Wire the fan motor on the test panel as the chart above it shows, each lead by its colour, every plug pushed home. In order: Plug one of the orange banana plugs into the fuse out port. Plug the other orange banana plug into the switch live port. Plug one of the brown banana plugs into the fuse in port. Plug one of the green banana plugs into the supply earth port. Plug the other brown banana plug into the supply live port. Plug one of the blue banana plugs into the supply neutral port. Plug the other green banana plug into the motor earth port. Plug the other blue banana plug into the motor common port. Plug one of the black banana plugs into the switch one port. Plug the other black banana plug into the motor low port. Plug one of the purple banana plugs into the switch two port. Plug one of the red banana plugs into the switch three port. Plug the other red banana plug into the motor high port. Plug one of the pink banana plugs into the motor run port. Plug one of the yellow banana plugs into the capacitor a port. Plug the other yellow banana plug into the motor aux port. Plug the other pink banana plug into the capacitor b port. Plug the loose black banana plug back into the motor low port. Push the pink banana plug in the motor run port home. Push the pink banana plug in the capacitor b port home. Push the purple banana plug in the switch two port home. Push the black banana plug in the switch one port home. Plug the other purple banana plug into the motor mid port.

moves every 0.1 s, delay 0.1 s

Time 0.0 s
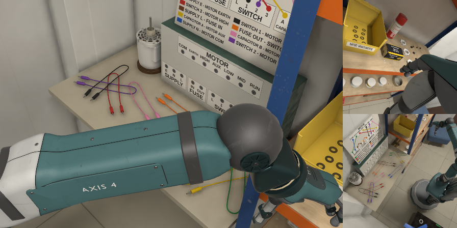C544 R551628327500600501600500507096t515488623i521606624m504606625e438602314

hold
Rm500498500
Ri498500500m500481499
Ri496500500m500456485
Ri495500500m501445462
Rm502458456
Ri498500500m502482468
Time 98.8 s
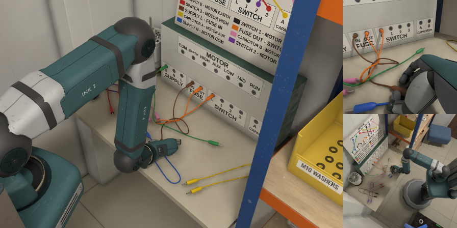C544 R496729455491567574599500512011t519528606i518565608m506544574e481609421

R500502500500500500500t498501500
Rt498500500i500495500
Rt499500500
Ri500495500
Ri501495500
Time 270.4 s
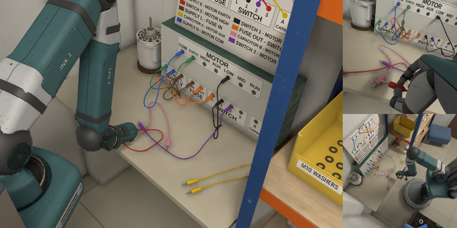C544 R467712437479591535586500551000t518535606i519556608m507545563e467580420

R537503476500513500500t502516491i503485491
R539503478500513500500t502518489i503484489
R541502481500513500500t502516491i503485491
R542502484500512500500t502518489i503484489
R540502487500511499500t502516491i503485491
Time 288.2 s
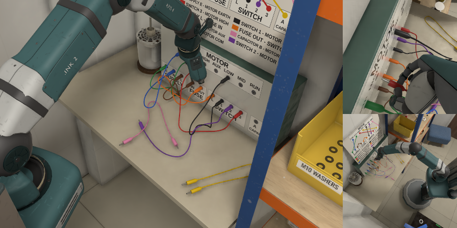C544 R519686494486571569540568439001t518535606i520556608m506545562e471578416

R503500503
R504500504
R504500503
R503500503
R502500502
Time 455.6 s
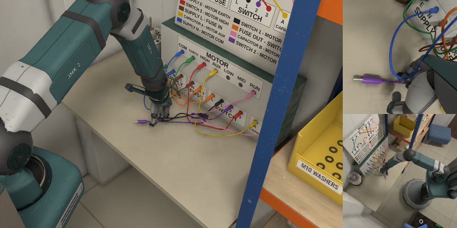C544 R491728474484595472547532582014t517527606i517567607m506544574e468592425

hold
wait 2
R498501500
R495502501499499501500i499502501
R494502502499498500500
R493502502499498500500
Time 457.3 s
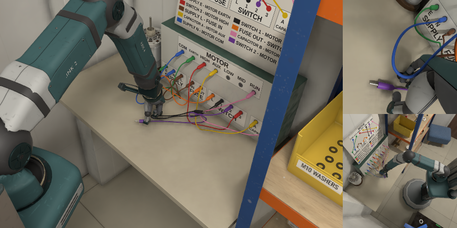C544 R485728477486595472543532585014t517527606i517567607m506544574e464592427

hold
hold
hold
hold
R498501500
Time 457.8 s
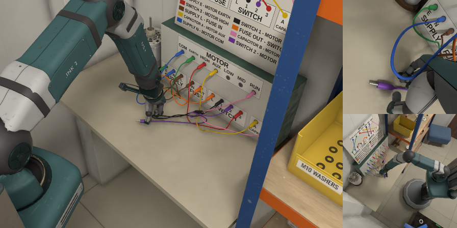C544 R486727477486595472543532585014t517527606i517568608m506544574e465592427

R496501500
R494501501
R493501501499499500500
R493501501499498500500
R493501501
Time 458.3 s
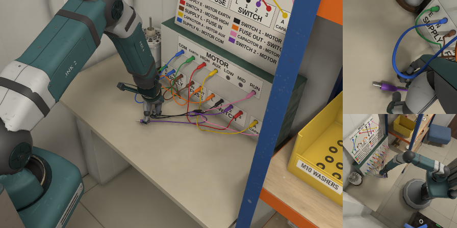C544 R484727477486595471542532585014t517527606i517568608m506544574e464592427

R493501501
R492501501499499500500
R492501501499498500500i500499500
R492501501
R493501501500498500500
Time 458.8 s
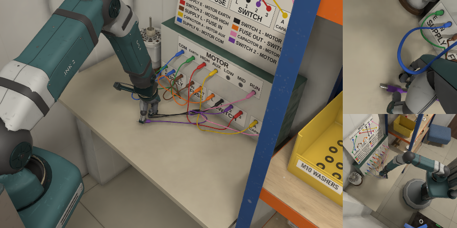C544 R481727478486595471540532586014t517527606i517568608m506544574e462592428

R493501501
R492501501
R492501502499499500500
R492501502499498500500
R492501501499498500500
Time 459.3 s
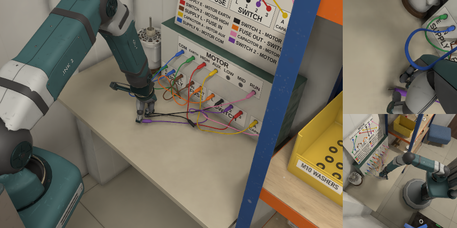C544 R478727479487595471538532587014t517527606i517568608m506544574e460591428

R492501501
R501500500500500500500
R504500499i500499500
hold
R499501500
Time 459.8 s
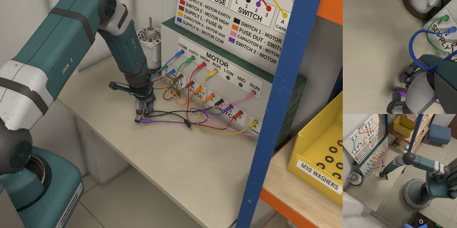C544 R478727479487595471538532587014t517527606i517567608m506544574e460591428

hold
Ri500499499
hold
R500501499501502500500
R499500499504507501500
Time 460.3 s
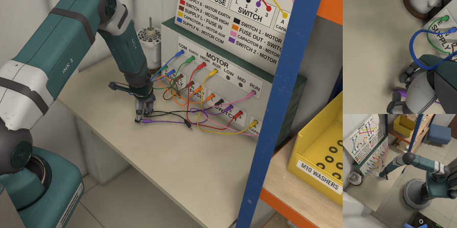C544 R478728479486595472540531587014t517527606i517567607m506544574e460591428

R498499499508512501500
R498498500512516502500
R498498500515518502500i500500501
R498498500516519503500
R498498500516518504500
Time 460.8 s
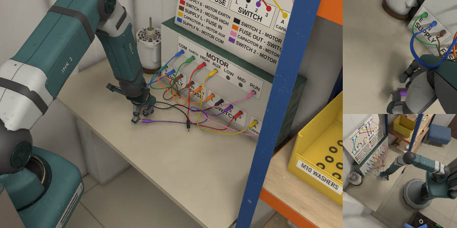C544 R476727480478597501564514576014t517527606i517567608m506544574e460589428

R498498500516518505500
R499497497515516505500
R504494492512513504500
R508492488508510502500
R508493487504506501500
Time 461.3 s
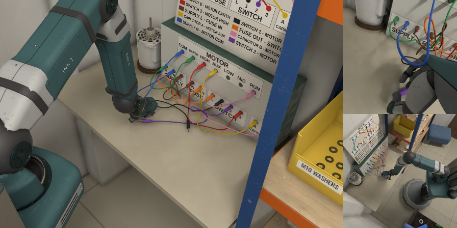C544 R477724478474593526579505561014t517527606i517567608m506544574e462589427

R506495491502503500500
R503497496
hold
hold
R505499493501504501500t500502501i500498500
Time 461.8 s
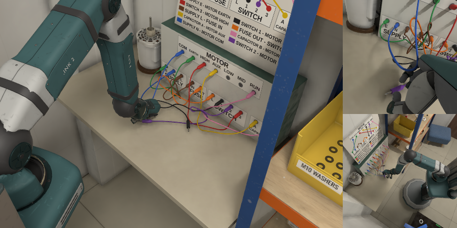C544 R479722476475593528580504559014t517527606i517567608m506544574e463588426

R512498485504507502500t500502500i500497499m501500499
R520496477507512502500t500502500i500498499m501500500
R526496471509516502500t500503499i501496498m500500499
R534497471511518503500t500499500i500499500m500500501
R539500474511519502500t500500501i500501500
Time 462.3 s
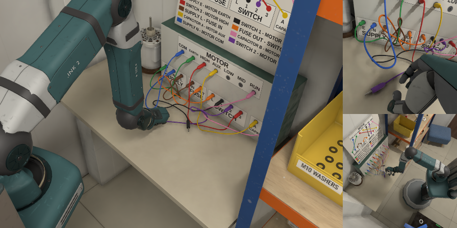C544 R490721465480587545592501540009t517529606i518563607m506544574e471588421

R542504478511518502500t500499501
R543506482510517502500
R540506485509515502500
R534505487508513501500
R526503490506509501500
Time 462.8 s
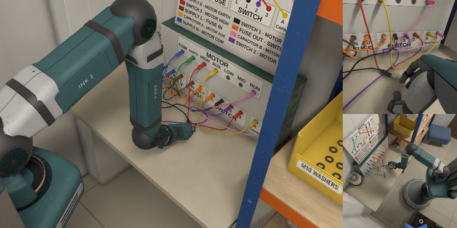C544 R512723458492576564599501511011t517529607i518565607m506544575e483596415

R518502493504506500500
R509501496502503500500
hold
hold
hold
R502501506499498500500
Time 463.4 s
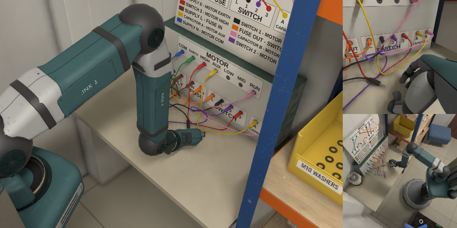C544 R515723456495575566600501507011t517529607i518565607m506544575e486598413

R503503512497497499500
R503504518496495499500
R503505520496495499500
R504505521496495499500
R504506521496495499500
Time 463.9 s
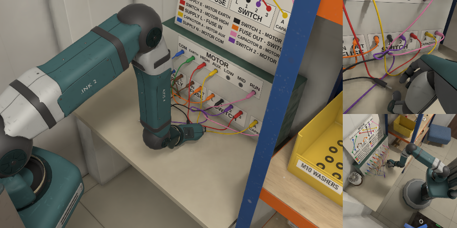C544 R516725464492578562599500514011t517529607i518565607m506544575e484599416

R503508519496495500500
R501510517
R501509513499498500500
R500506509
R500503504500499499500i500500501
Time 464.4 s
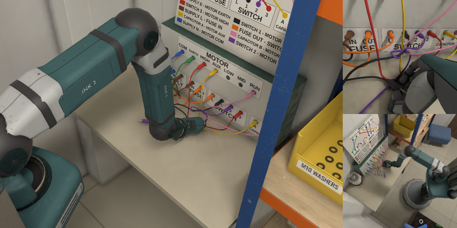C544 R517730473488581558598500520011t517529607i518565607m506544575e482603418

hold
R500501500500500500500
Ri500499500
Rt500505500i500495500
hold
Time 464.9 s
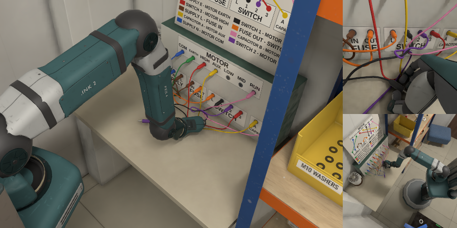C544 R517730473488581558598500520010t518529607i518564608m506544575e482604418

Ri501495500
Ri501495500
Ri501495500
Rt499502500i500495500
Rt500500499i500498498m500500499
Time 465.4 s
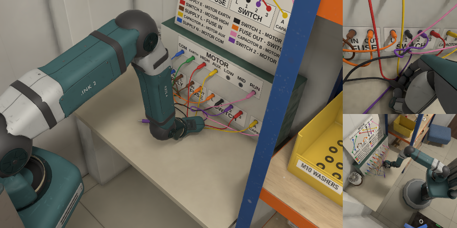C544 R517730473488581558598499521002t518534607i519558609m506544575e482604418

Rt500504498i501494497m500500497
Rt501508496i502491495
Rm500500497
R500501500i501492496m500500497
Rt500505498i500494497m500500497
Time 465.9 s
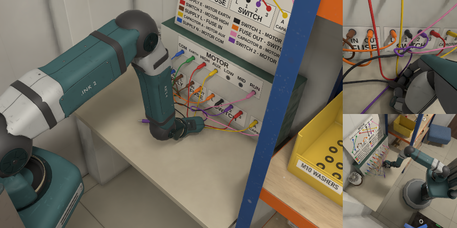C544 R517730473488581558598500520000t518535605i519556607m506544571e482604418

R500500499t500504499i500495498m500500497
R499500495500501501500t501505498i501494497m500500497
R499499489500502501500t501507497i501493496m500500497
R500499485499502500500t501508497i502492496m500500497
R500499483t501508496i502491495m500500497
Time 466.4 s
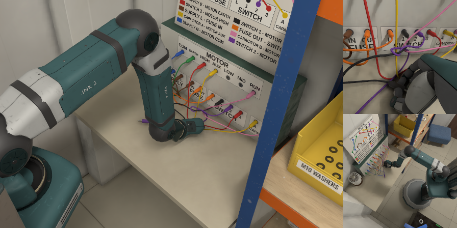C544 R517729469489581558598500519000t518535606i519556608m507544566e483603417

R500500483498501500500t501506498i501494497m500500497
R500500484498501500500t500503499i500496498m500501498
R500500484498501500500
R500499486499501500500
R500500491
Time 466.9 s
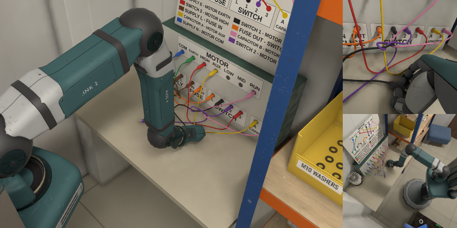C544 R517729461490583555599500517001t517534606i519557608m507545563e485601415

hold
hold
R500500500500500500500
hold
hold
R500501499494495499500
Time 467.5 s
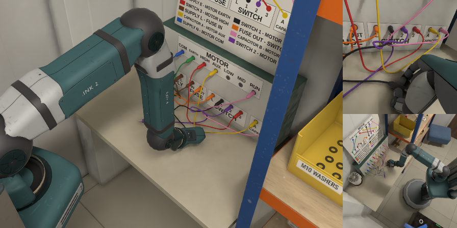C544 R517729460491583555599500516001t517534606i519557608m507545563e486601414

R500501497487490497500t501503499m500500501
R500501496483486496500i501496498
R499501495483483495500m500500502
R499501495483482494500
R499501495484481493500
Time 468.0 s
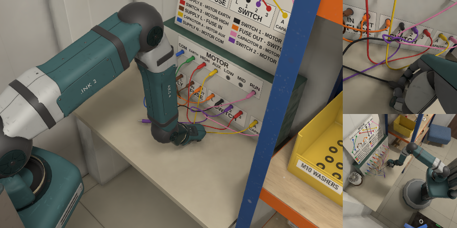C544 R517730457488594532593499537001t518534606i519556608m507545564e485595413

R499501496485480492500t500504498
R498500496486479492500t500505498i501495498m500500499
R498500496487479491500
R498500496488479490500t500506498i501494497m500500498
R499501496489479489500t500505498
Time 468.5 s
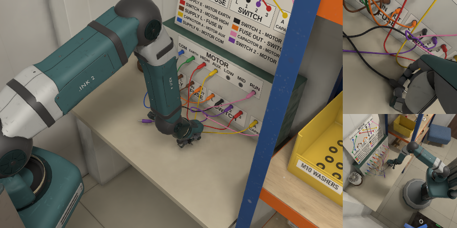C544 R517730454497600504573499568001t518534606i519556608m507545564e484593413

R499501496489479488500
R498501496490479487500t500506498
R498501496491479486500
R498501496492479485500
R498502495493480484500
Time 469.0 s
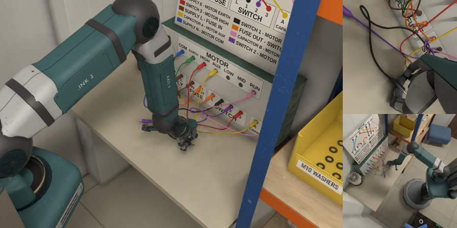C544 R518730452522597490542499591001t517535606i519556607m507545563e483592414

R498502495494481483500
R498502494495482482500
R498502494496483481500
R498502493497484480500
R498502494498487481500
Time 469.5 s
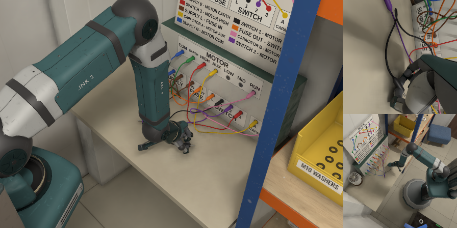C544 R518729449557582496508500600001t517535606i519556607m507545563e483596416

R498502495499490484500
R499502497499494490500
R500502498
hold
hold
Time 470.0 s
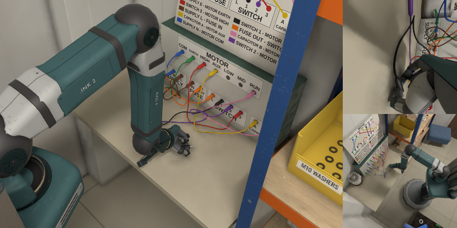C544 R518728448570572501498500600001t517535606i519556607m507545563e483600417

R500500500500500500500
hold
Rt502506497i500494498
hold
R500500500
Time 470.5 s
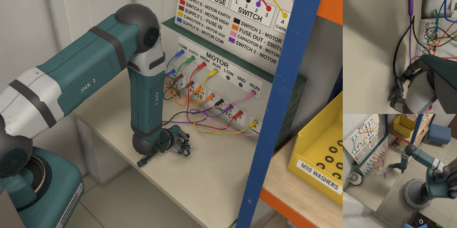C544 R518728448570572501498501600001t517535606i519556608m507545563e483599417

hold
hold
hold
Rt501504498i501496498
Rt500501499i500499499
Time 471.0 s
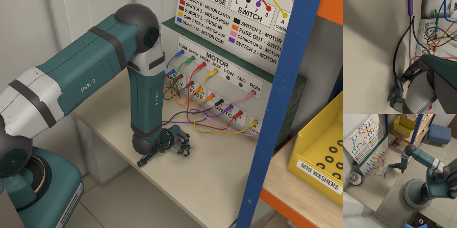C544 R518728448569572501498500600001t517534606i519556608m507545563e483599417

Rt500499500i500501500
Rt500496501i499503500
Rt500494502i499506500m500500501
Rt500494500i499508500m500499505
Ri499505499m500500506
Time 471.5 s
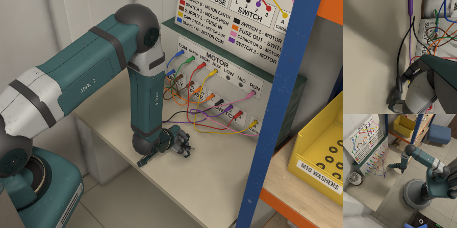C544 R518728448570572501498500600010t517529607i518563608m507544564e483599417

Rt500497499i500502500m500500506
R499500500t500501500m500500506
R493499500500499500500t500503499i500498499m500499505
R489498500t501507498i501494497m500499501
R492499500500499500500t500502499i500497499m500500502
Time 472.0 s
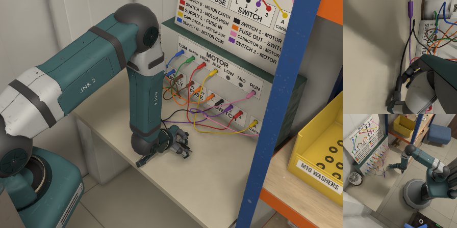C544 R515728448569572502496500600009t518530606i518563607m507543573e482599417

Rt500504499i500496499m500500498
R500502500t500501500i500499500m500500497
R500503500i500499500
R500503500m500500497
Ri500499500
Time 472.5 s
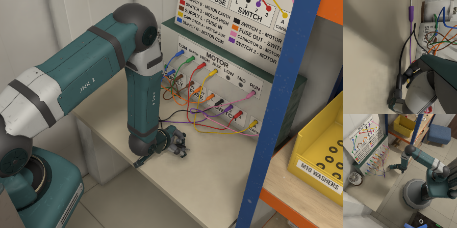C544 R515729448569572503496500600005t518532605i518560607m507543569e482600418

Rt500501500
hold
Rt500500501
Rt500499500i500500501
Rt500498500i500501500
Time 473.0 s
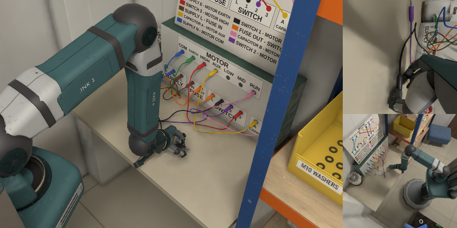C544 R515729448569572503496500600005t517532605i518560607m507543568e482600418

Rt500496501i500504500
Rt500494501i499507500
Rt500493501i499509501m500500503
Rt500493501i499508501m500500504
Rt500495501i499506501m500500505
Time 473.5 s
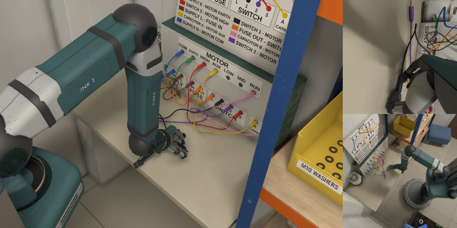C544 R515729448569572503496500600016t517525606i517569607m507543571e482600418

R500500500t500496501i499504501
R500496500t500498501
R500491500t501505499i501495499m500500499
R500490500t501511497i502489496m500500497
R500492500t501514496i502487495
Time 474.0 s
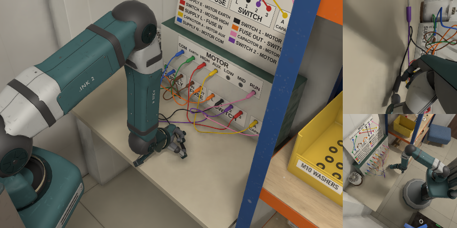C544 R515726448569572503496500600010t517529605i518565605m507543572e481597417

R500496500t500501500i500499500m500500501
Rt500494502i499507503
hold
Ri499504502m499500502
R500500500501501501500i500500501
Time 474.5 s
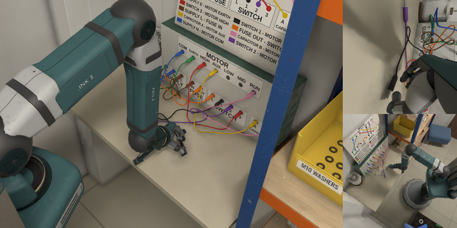C544 R515725448569572503496500600016t517526606i517569608m506543574e481596417

R500499500502505507500t500504499i501495499m500500499
R500498500504510514500t500502500i500499500m500501500
R501497501506517521500t500507498i501494498m500500498
R501497501506522526500t500499500i500499500m500500501
R501497502506524527500t500503499i501495498m500500499
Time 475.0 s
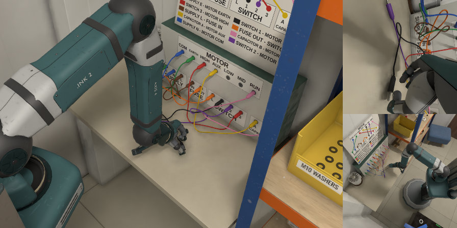C544 R514725448542591494524495597009t517529605i518564607m506543573e481590415

R500497502507526526500t500498501i499502501m500500501
R500498501509527523500
R500499500512528521500t500498501
R499500500515529518500
R499501501517530516500
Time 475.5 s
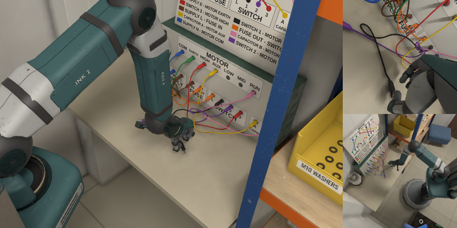C544 R512725449503600503569496572011t517528606i517566607m506543574e482586412

R499502501518529515500
R500503500518528514500
R500507500515524512500
R500511500512518510500
R500514500506510505500
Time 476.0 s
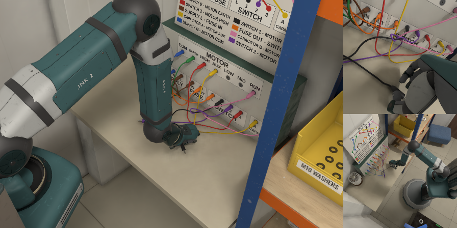C544 R511727450488595530592499539011t517528606i517566608m506543574e484591412

R500512500
hold
R500502500500500500500
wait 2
Rt500504501i500496501
hold
